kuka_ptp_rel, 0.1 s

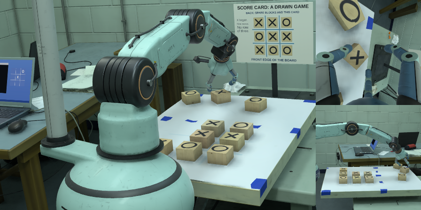R joints -12 71 40 35 35 -8, 793 263 84, 46 45 -77, 89 -18 42, 86, tips 0 -51 147, 44 25 147, -45 26 147. Torso joints 322. Base. Camera -882 -836 657, 73 61 -31, 62 -78 -10

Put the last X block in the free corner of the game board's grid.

PTP_REL {A1 -0.06, A2 0.88, A3 -0.28, A4 0.30, A5 -0.61, A6 -0.97}
GRIP(86.5)
